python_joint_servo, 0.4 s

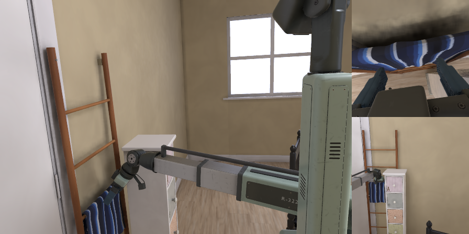R joints -72 94 125 167 12 -60 -21, 294 880 879, 0 59 -81, 100 0 0, 94. Camera -669 387 1413, 96 19 -19, 18 -98 -5
arm.servo_j([-1.257, 1.641, 0.125, 0.167, 0.210, -1.047, -0.361])
arm.gripper.move(0.094)

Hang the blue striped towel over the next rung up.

arm.servo_j([-1.266, 1.622, 0.136, 0.177, 0.202, -1.042, -0.353])
